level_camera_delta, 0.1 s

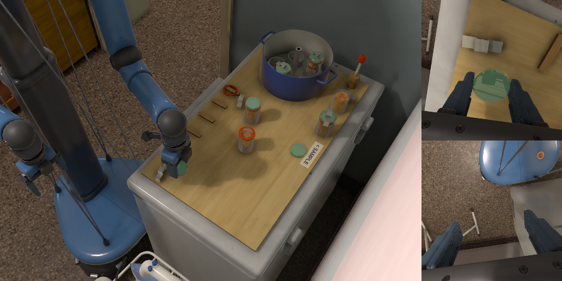R -490 1047 596, 0 100 0, 59 0 81, 94. L -111 1084 660, 0 100 0, 45 0 89, 53. Base. Camera 2000, -1 82 57, 100 1 0

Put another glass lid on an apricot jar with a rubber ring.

R500500500 L530474515500500500490 B500500500
